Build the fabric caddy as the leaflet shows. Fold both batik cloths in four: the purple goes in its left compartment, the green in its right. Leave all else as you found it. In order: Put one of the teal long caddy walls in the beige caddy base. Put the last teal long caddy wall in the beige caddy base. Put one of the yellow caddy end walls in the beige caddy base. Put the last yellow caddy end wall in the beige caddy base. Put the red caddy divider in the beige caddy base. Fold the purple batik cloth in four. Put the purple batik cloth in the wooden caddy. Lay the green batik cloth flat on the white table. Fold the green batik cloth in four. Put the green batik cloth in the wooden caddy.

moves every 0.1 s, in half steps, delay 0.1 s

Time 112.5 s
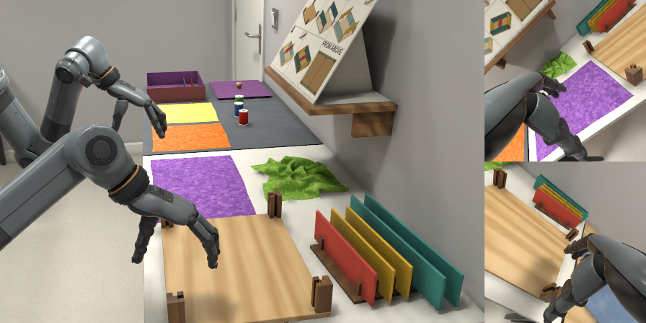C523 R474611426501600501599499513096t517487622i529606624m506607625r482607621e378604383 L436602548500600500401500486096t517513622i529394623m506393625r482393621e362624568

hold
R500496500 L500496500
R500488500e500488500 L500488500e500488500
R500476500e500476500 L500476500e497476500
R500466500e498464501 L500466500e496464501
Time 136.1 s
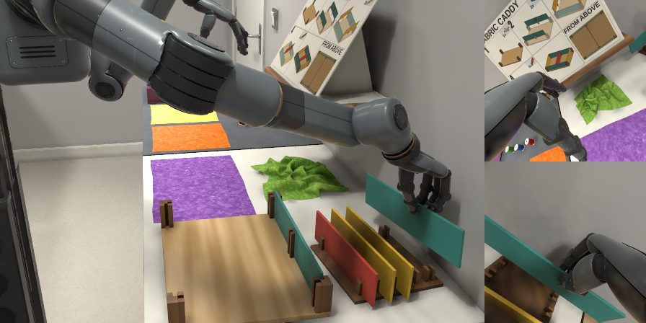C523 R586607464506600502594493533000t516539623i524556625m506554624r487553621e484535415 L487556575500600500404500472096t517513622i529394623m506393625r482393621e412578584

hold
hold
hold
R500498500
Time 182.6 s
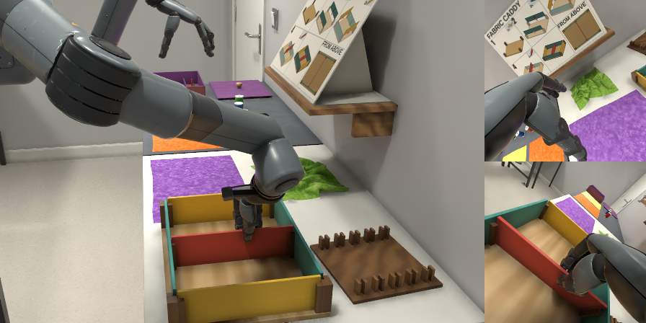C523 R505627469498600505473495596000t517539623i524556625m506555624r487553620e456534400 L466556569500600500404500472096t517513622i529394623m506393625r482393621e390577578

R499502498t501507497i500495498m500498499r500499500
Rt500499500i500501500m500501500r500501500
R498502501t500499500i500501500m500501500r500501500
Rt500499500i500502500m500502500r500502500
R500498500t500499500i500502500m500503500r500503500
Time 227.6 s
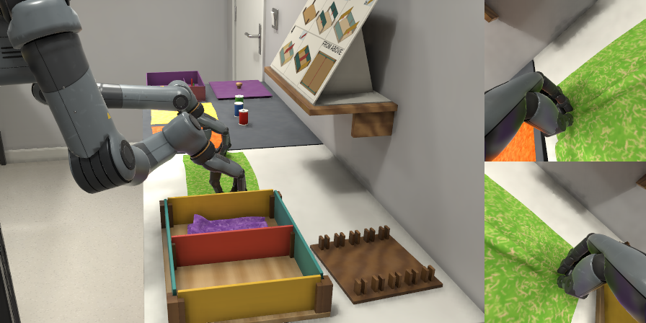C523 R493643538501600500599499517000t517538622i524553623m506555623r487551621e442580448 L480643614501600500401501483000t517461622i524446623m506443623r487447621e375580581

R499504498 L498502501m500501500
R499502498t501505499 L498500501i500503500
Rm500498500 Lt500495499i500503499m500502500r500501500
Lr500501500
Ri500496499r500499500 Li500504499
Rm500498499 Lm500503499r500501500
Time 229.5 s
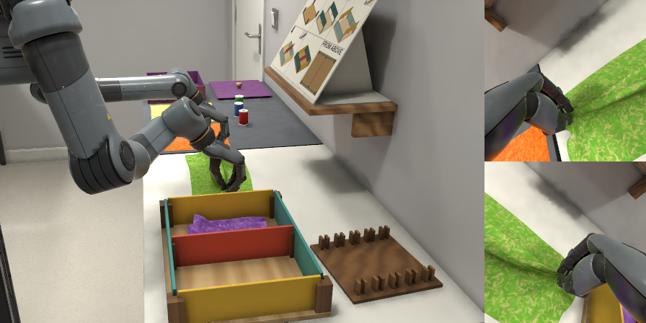C523 R493633538500600500599500517000t517539622i524553624m506553624r487549621e442580446 L479633614500600500401500483000t517460622i524446624m506447623r487450621e373579582

R469432494e496498488 L468432495
R468426492e498498491 L467428494
R486442496e504500499 L487442497
R514470502 L513468503500500503500
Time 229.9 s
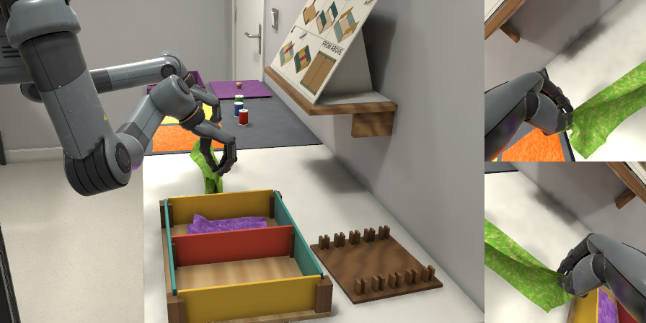C523 R487619537501600500599499517000t517539622i524553624m506553624r487549621e441580444 L473619613501600500401501483000t517460622i524446624m506447623r487450621e366578583

R539506507498500507500 L539506507499500508500
R554534510498500514500 L556534509498500514500
R558550512497500518500 L560548508497500518500
R557552510495500519500 L557550508497500518500
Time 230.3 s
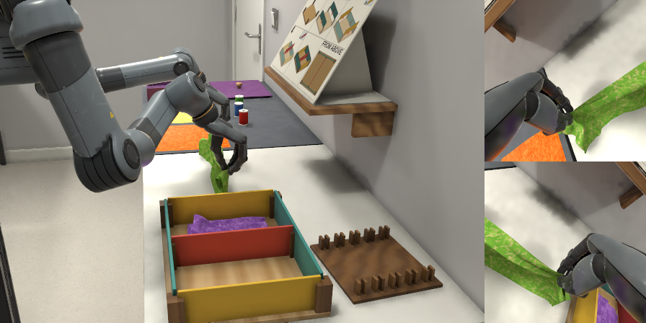C523 R495622538494600499598506517000t517539622i524553624m506553623r487549621e444580447 L482621615494600499402493483000t517460622i524446624m506447623r487450621e374578586

R553552509495500519500 L553550509498500520500
R552550507497500518500 L552550507498500520500
R550548508498500517500 L549546507498500517500
R545542508500500513500m500498500 L545540508499500511500
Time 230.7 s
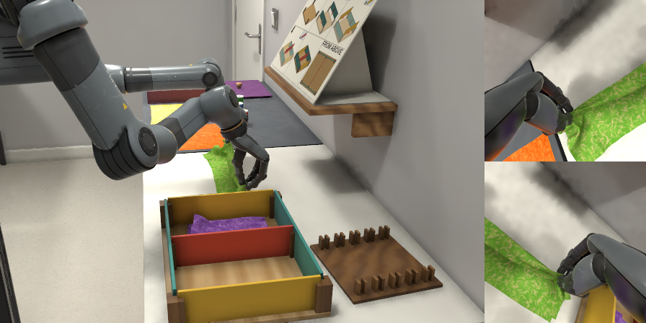C523 R506633540479598496596521516000t517539622i524553624m506553623r487549621e450577455 L493633616479598496404478484000t517460622i524446624m506447623r487450621e393574589

R536534507501500507500 L535534505499500506500
R527526504 L527524504
R514512502 L513512503
hold
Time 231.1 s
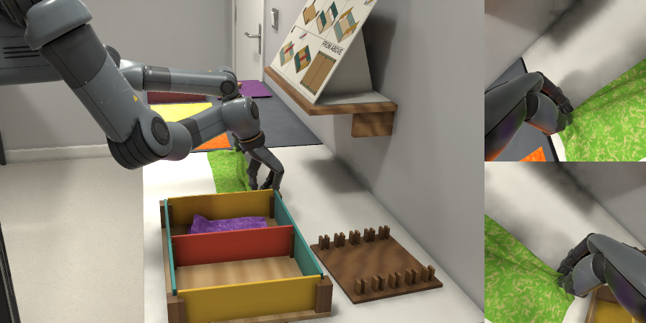C523 R513640541474596495595527516000t517539622i524553624m506552624r487549621e455575461 L500639618474597495405474484000t517460622i524446624m506447623r487450621e407569588

hold
hold
L500500500
R500498500t500501500i500501500m500504500r500505501 L502498499t501500500i500499500m500496501r500494501
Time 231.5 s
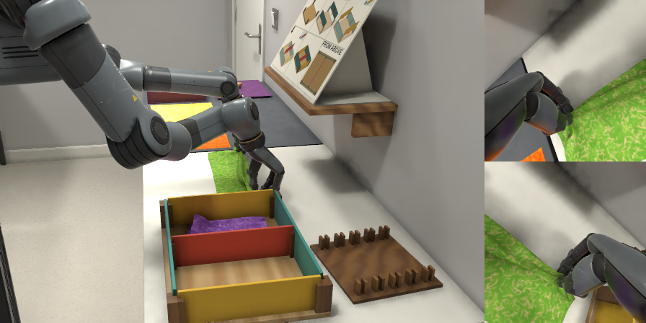C523 R513639541474597496595526516000t517539622i524553624m506552624r487549621e455575462 L500639618475597495405474484000t517460622i524446624m506447623r487450621e407569588

Rt500488502i501514502m500516502r499514501 Lt500513502i501487502m500486502r499487501
Rt500477502i502525501m500521501r498525501 L500498500t500524502i502478501m500476502r498475501
Rt500476501i502520500m500522500r498526500 Lt499524501i502481500m500480500r498475500
R500500500i501515499m500513499r498517499 Li501485499m500486499r498484499
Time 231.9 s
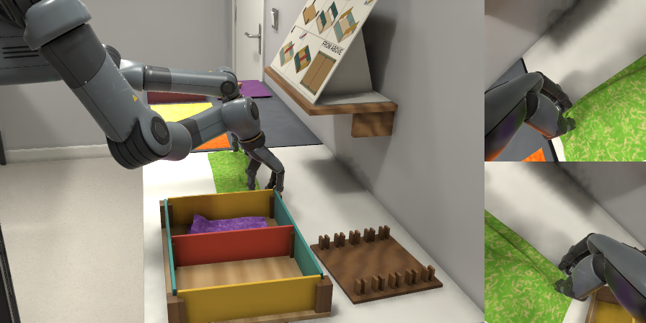C523 R513639541474597496595526516029t517524624i526570625m506569625r486567622e455575461 L500639618475597495405474484029t517475624i526431626m506429625r486432622e407569588

Rm500508500r499509499 Lr499492499
Rm500503500 Lt500503500m500497500
hold
R500492500t500499500i500501500m500501500r500501500 L500496500
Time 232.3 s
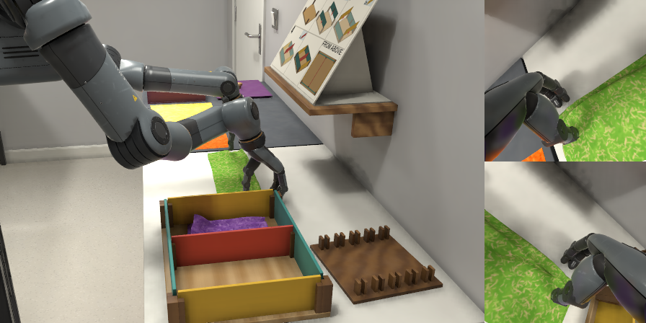C523 R513639541474597496595526516050t517513623i527579624m506580625r484580621e455575461 L500639618475597495405474484049t516486623i527420625m506420624r484420621e407569588

R500470500t500494500i501507500m500507500r499507500e509494492 L500486500
R498450504500496500500t500493500 L499476498
R491444515502480496500m500506500 L499470498
R484452528503464495500i500502500 L498466501
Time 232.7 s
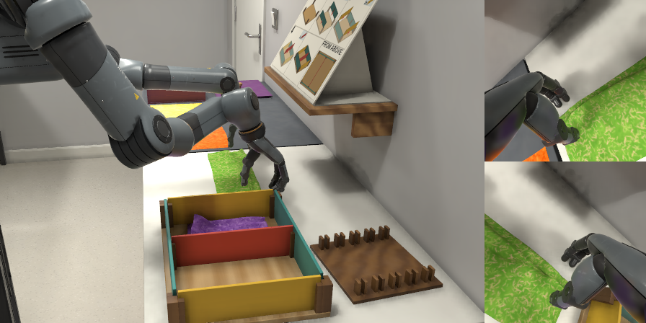C523 R513632542475597495595525519061t517508623i527586624m506586625r484586621e456574460 L500636618475597496405474483050t517487624i527420625m506420624r484420621e406569589

R475474543504448492500 L497464503500502500500
R472492551505436491500 L494466505500502497500
R470498555508432491500 L487468513501504494500
R470500555508432491500 L478470520501506492500
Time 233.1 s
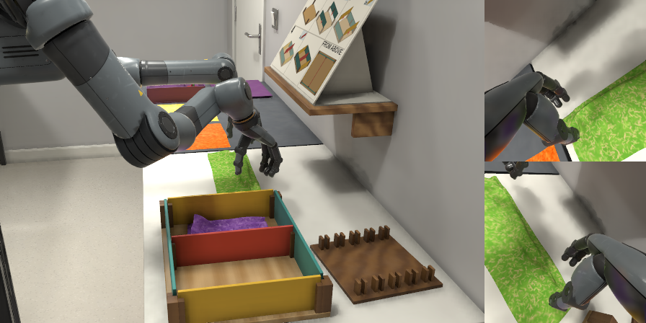C523 R508627551485598490580518557064t517506623i527587624m506587625r484587621e459572459 L499628619477597496404476484050t517487624i527420625m506420624r484420621e404569590

R469504553509432492500 L469472528500508487500
R470506552511432494500 L462476536499512483500
R470508552512432496500 L459478538501512482500
R470512552513432497500 L460480537501512482500
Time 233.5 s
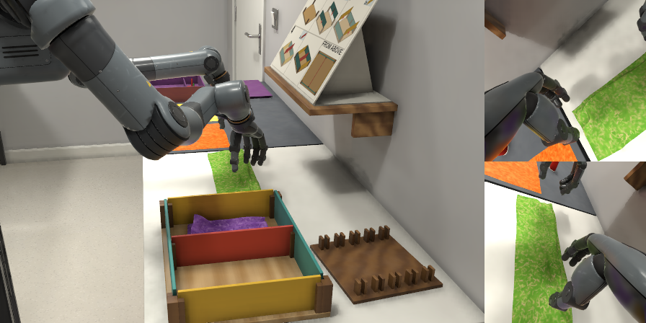C523 R502628563495600491543510590064t517506623i527587624m506587625r484587621e464569460 L493622625487599498401487492050t517487624i527420625m506420624r484420621e394571593

R472514551514432499500 L465484533500510484500
R473514550514434499500 L471486528500508487500
R477510542513444500500 L478488520500506490500
R485508530508462501500 L484492513499504493500
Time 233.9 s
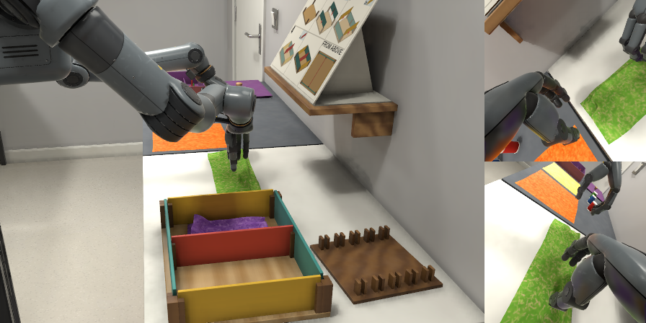C523 R496631574500600499496501600064t517506623i527587624m506587625r484587621e470563467 L486618632498600500400498499050t517487624i527420625m506420624r484420621e384572596

R493504516504480502500 L491496505500502497500
R498500504
R499498498500500500500
L502500499
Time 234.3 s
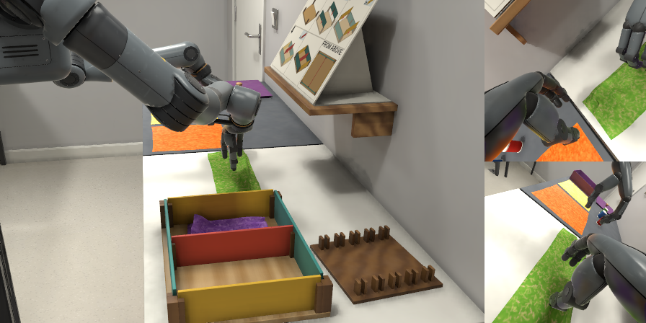C523 R495631577499600502482498598064t517506623i527587624m506587625r484587621e471560473 L484618633500600500400500500050t517487624i527420625m506420624r484420621e381572596

hold
R501508502
R503528500500502500500
R503544503500504500500
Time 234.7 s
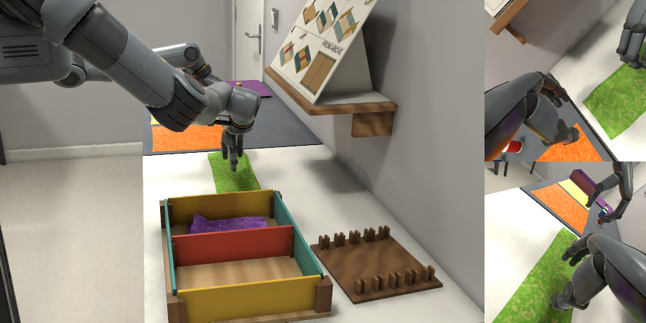C523 R495633577500600502483498599064t517506623i527587624m506587625r484587621e471560473 L484618633500600500400500500050t517487624i527420625m506420624r484420621e381572597

R501544502
R501536502
R502528499
R500522500
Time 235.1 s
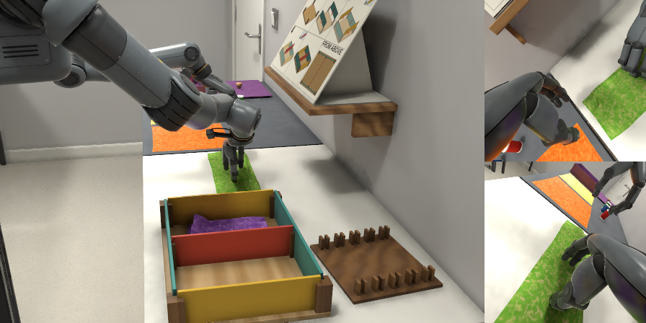C523 R496641577500600502485498599064t517506623i527587624m506587625r484587621e468562477 L485618633500600500400500500050t517487624i527420625m506420624r484420621e381572596

R499514498
hold
hold
Rt500504500i500498500m500499500r500499500
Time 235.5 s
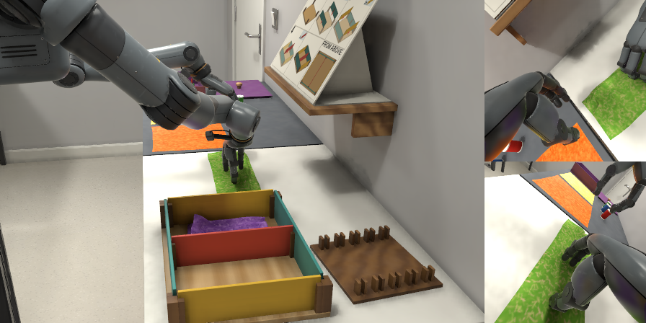C523 R495642578500600502485498599065t517505623i527587624m506587624r484587621e467562479 L484617633500600500400500500050t517487624i527420625m506420624r484420621e381572596

R501510494t500509500i499493500m500494500r501494500
Rt500514500i499487500m500488500r501488500
R500510497t500514500i499488500r501488500
Rt501513500i499488500m500488500r501488500
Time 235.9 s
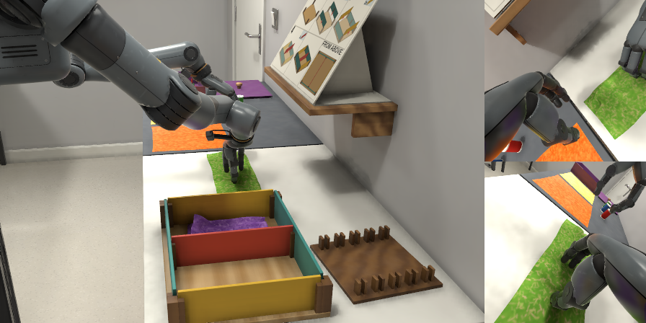C523 R495642577500600501485499599051t516511623i526578625m506579624r485579621e468562478 L484618633500600500400500500050t517487624i527420625m506420624r484420621e381572596

Rt501511500i499488500m500489500r501488500
Rt501510500i499490500m500489500r501492500
Rt501510500i500495500m500496500r501494500
Rt500510500i500497500m500496500r500497500
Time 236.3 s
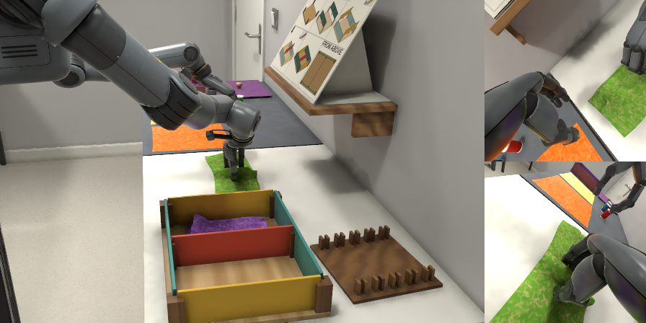C523 R496642578500600501485499599028t516521623i525565625m506565624r486566621e468562478 L484618633500600500400500500050t517487624i527420625m506420624r484420621e381572596

Rt501504499i500496499r501494500
Rt502515496i499489497m500494498r501493500
Rt503525492i499483495m500491497r501493500
Rt503523492i499486495m500492497
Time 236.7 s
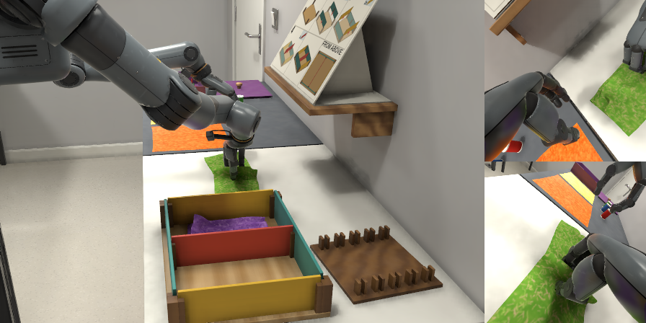C523 R496642577500600501485499599010t517532621i524558623m506561623r486559621e468562478 L484618633500600500400500500050t517487624i527420625m506420624r484420621e381572596

Rt501513496i499491497m500494499r500496499
Rt501508498i499493499r500497499
Rt501503499i500495499m500499501r500497500
Rt500501500i500496500m500499501r500496500
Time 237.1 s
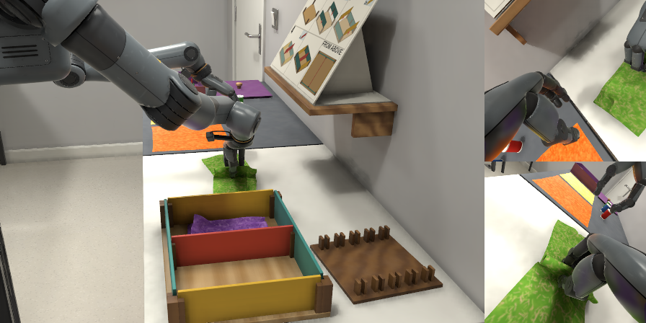C523 R495642578500600502485498599000t517538620i524553623m506555622r487554621e467562478 L484618633500600500400500500050t517487624i527420625m506420624r484420621e381572597

Rt500499501i500497500m500499501
Rt500498501i500499500m500500501r500497500
Rt500498502i500500501m500500501r500498500
Rt500499501m500500501r500498500
Rt500503500i500497500m500499500
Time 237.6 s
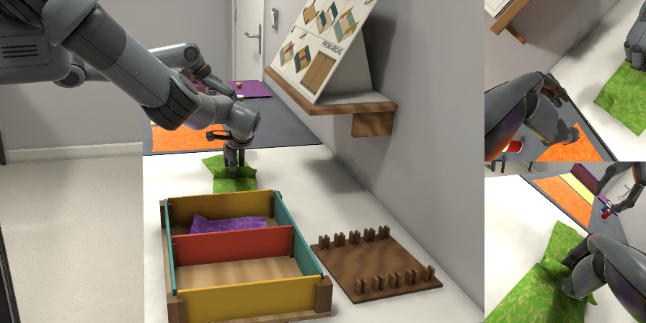C523 R495642578500600502485498599001t517536622i524552624m506554624r487550621e467562478 L484618633500600500400500500050t517487624i527420625m506420624r484420621e381572597

Rt501506499i500495499m500497500r500498500
hold
R501508494m500497499r500498500
R501506494t501507498i500494498m500497499
R500504497
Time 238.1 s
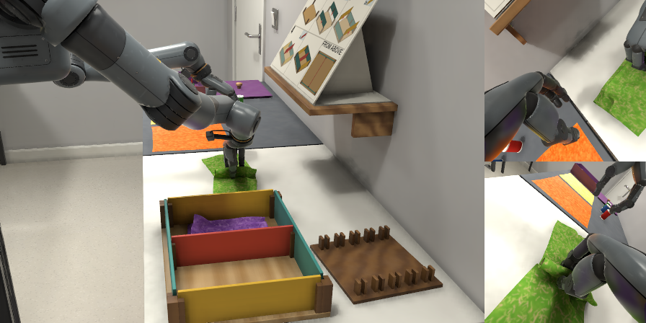C523 R495642578500600502485498599000t517536623i524551624m506552624r487548621e468562478 L484618633500600500400500500050t517487624i527420625m506420624r484420621e381572596

R500504497
hold
Rt501508498m500497499
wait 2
R500486497i499493498
R500468497e516494479
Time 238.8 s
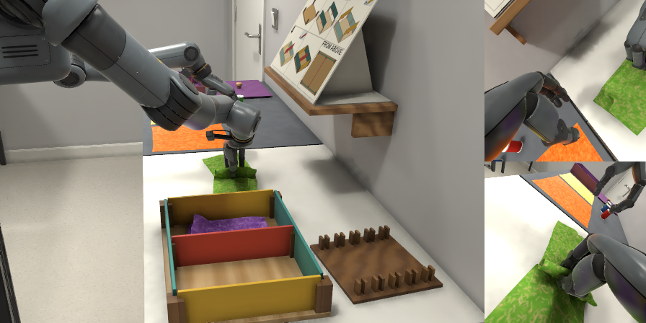C523 R495642578500600502485498599000t517536623i524551624m506551624r487547621e468562478 L484618633500600500400500500050t517487624i527420625m506420624r484420621e381572596

R502450499m500497499e523490474
R499444498t501509497e518490475
R500448500m500497499e515490480
R500462500
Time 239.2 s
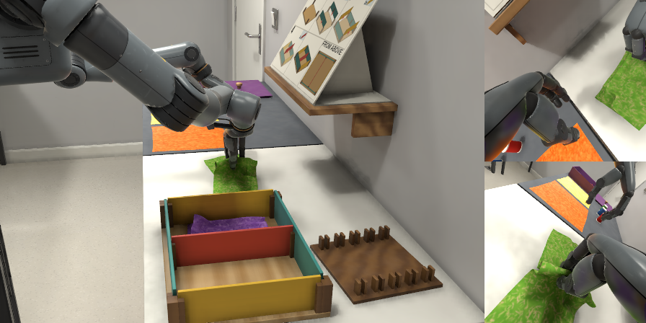C523 R496633577500600502485498599000t517536623i524551625m506551624r487547621e471560473 L485618633500600500400500500050t517487624i527420625m506420624r484420621e381572597

R500478500
hold
hold
hold
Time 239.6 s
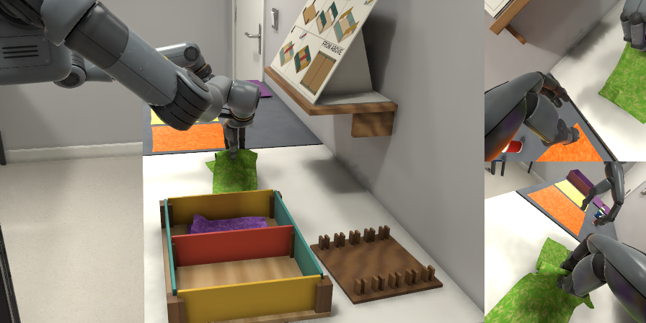C523 R496627577500600502485498599000t517536623i524551625m506551624r487547621e473559471 L485618633500600500400500500050t517487624i527420625m506420624r484420621e381572597

hold
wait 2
R500476500
R500450500
R502424499
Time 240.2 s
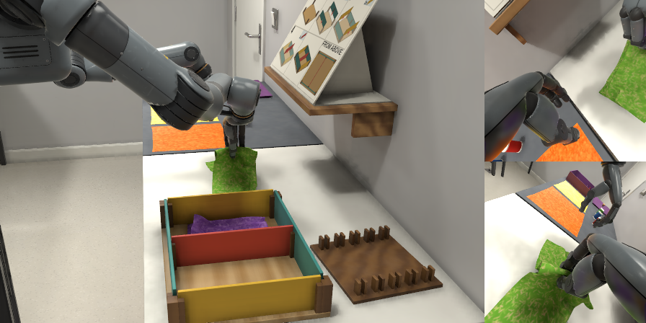C523 R495624577500600502484498599000t517536623i524551625m506551624r487547621e473559471 L485618633500600500400500500050t517487624i527420625m506420624r484420621e381572597

R502410499
R502400499
R502402496500502500500
R505406481500508500500
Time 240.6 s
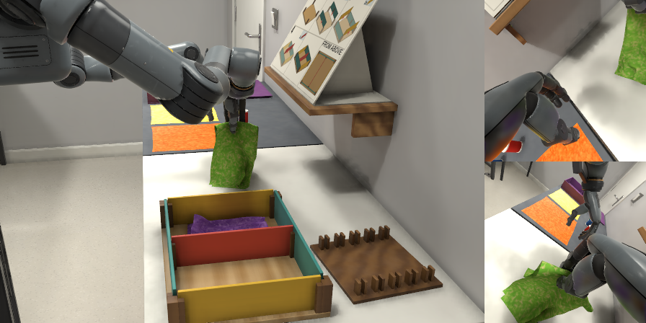C523 R496604577500600502485498599000t517536623i524551625m506551624r487547621e478555467 L484618633500600500400500500050t517487624i527420625m506420624r484420621e381572597

R509416460498516501500
R513434436498526501500
R518452417498534501500
R519462408498536501500
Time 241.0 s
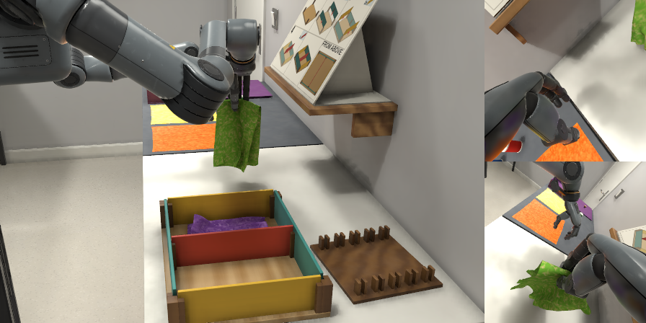C523 R498588567500600502499498600000t516536623i524550625m506551624r487547621e481552457 L484618633500600500400500500050t517487624i527420625m506420624r484420621e381572597

R520464407497536500500
R520466410497538500500
R520468407498542501500
R520476404498546501500
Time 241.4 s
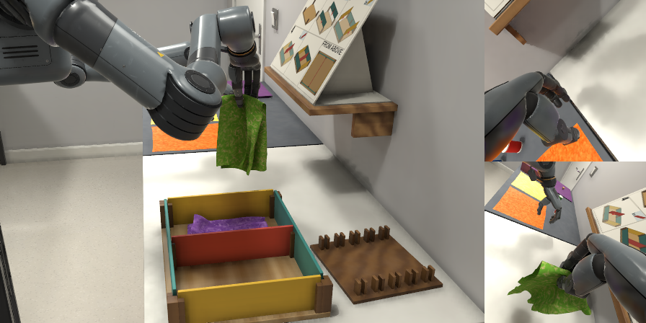C523 R502580547501600501527499596000t516536623i524550625m506550624r487547621e478552439 L485618633500600500400500500050t517487624i527420625m506420624r484420621e381572597

R522482400498550501500
R525490400498554501500
R525498403498554501500e463492435
R523502402497556500500e460490437
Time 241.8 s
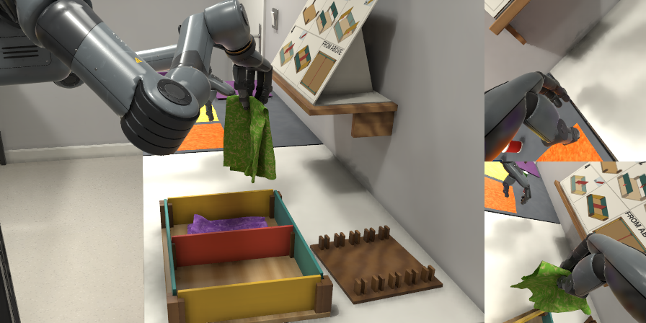C523 R506576526500600501561499579000t516536623i524550625m506551624r487547621e471552423 L485618633500600500400500500050t517487624i527420625m506420624r484420621e381572597

R523502402497554500500
R524502396498550501500
R523502394498542501500
R520504397498532501500
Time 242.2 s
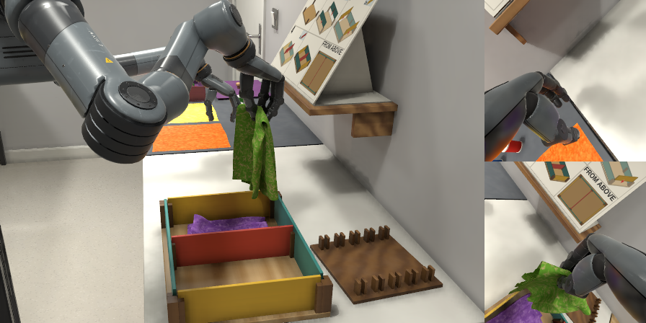C523 R511576505500600501586499552000t516536623i524550625m506551624r487547621e461549409 L484618633500600500400500500050t517487624i527420625m506420624r484420621e381572597

R521504398497526500500
R519502400497522500500
R519502400498518501500
R518502401498516501500
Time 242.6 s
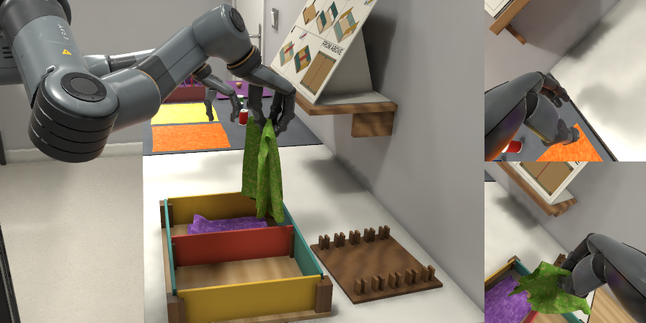C523 R516576483500600501594500535000t516536623i524550625m506551624r487547621e449544397 L485618633500600500400500500050t517487624i527420625m506420624r484420621e381572597

R518502401497516500500
R518500401499518498500
R516500408500516500500
R514500427498512501500
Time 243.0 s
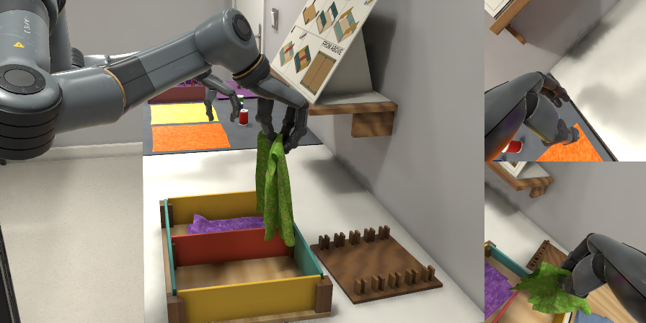C523 R519576462500600501597500523000t516536623i524550625m506551624r487547621e435540389 L484618633500600500400500500050t517487624i527420625m506420624r484420621e381572597

R510500448497508500500
R506500475
R502500493500502500500
R500500500
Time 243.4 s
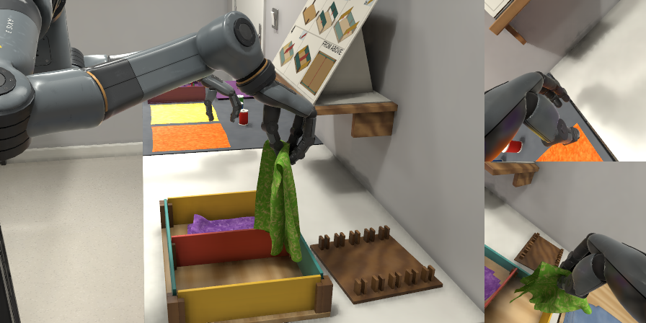C523 R521576452500600500598500519000t516536623i524550625m506551624r487547621e428540388 L485618633500600500400500500050t517487624i527420625m506420624r484420621e381572597

hold
hold
hold
hold
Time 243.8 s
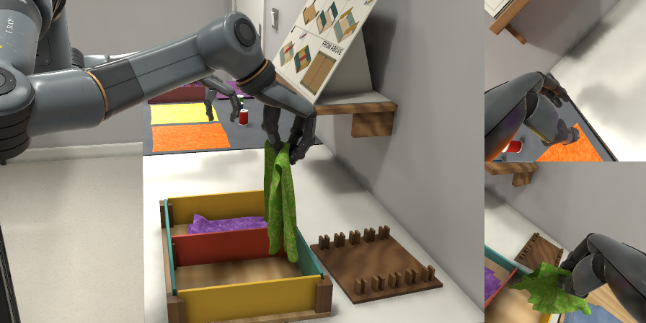C523 R521576452500600500598500518000t516536623i524550625m506551624r487547621e428540388 L484618633500600500400500500050t517487624i527420625m506420624r484420621e381572597

hold
hold
hold
hold
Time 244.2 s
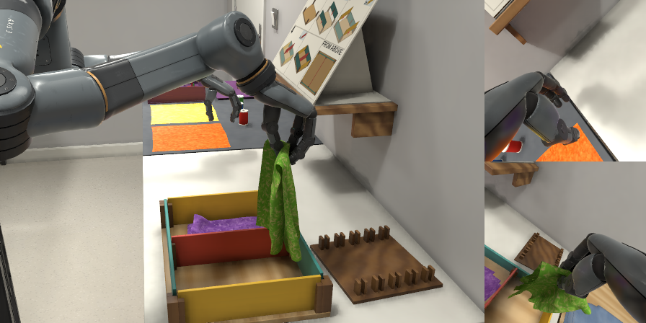C523 R521576452500600500598500518000t516536623i524550625m506551624r487547621e428540388 L484618633500600500400500500050t517487624i527420625m506420624r484420621e381572597

hold
hold
hold
hold
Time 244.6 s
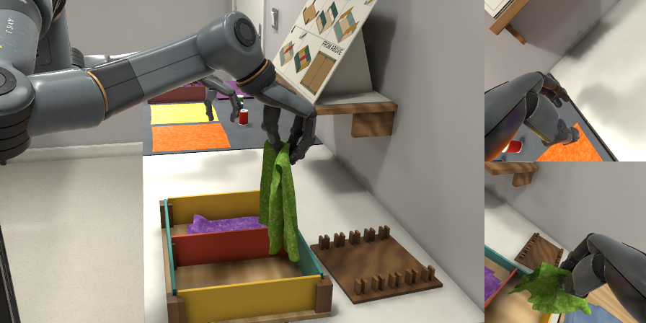C523 R521576452500600500598500518000t516536623i524550625m506551624r487547621e428540388 L484618633500600500400500500050t517487624i527420625m506420624r484420621e381572597

hold
hold
hold
hold
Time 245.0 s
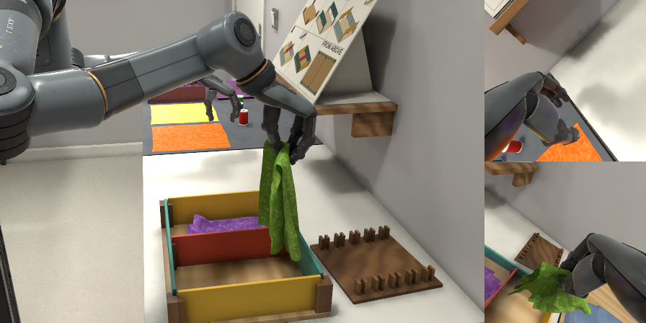C523 R521576452500600500598500518000t516536623i524550625m506551624r487547621e428540388 L484618633500600500400500500050t517487624i527420625m506420624r484420621e381572597

hold
hold
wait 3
R500500500498480501500
R499500498498460501500e494474489
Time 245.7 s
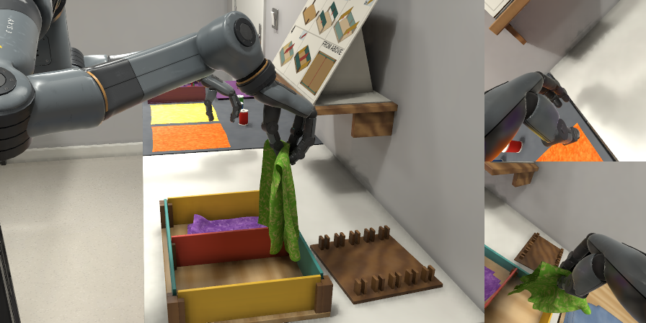C523 R521576452500600500598500520000t516536623i524550625m506551624r487547621e428540388 L484618633500600500400500500050t517487624i527420625m506420624r484420621e381572597

R497500497498446501500
R497502497498438501500
R497502497498432501500
R497500497498432501500
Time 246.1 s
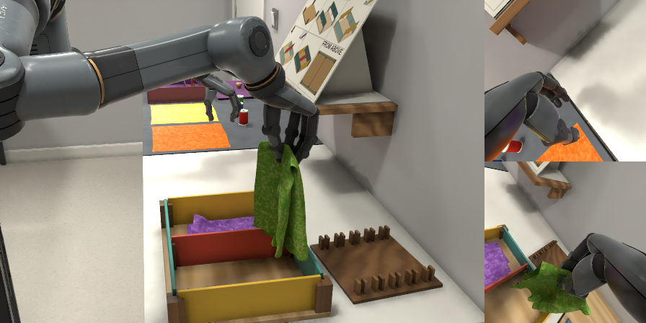C523 R521577452500600498582501558000t516536623i524550625m506551624r487547621e428534386 L484618633500600500400500500050t517487624i527420625m506420624r484420621e381572596

R497500497500432503500
R497500497500434503500
R497500497500432503500
R497500497497432503500
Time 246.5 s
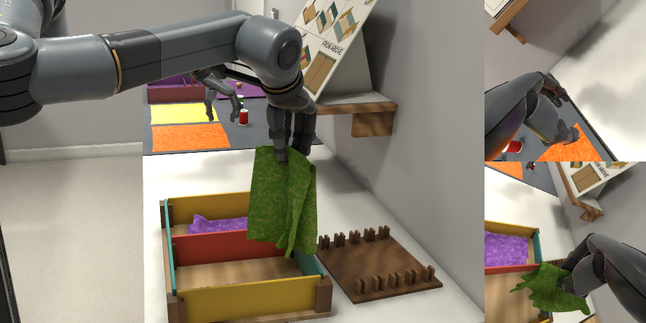C523 R520577451500600497544503590000t516536623i524550625m506551624r487547621e433529385 L485618633500600500400500500050t517487624i527420625m506420624r484420621e381572596

R497498497497432503500
R497500497500434503500
R497500497498432501500
R497500497497432500500
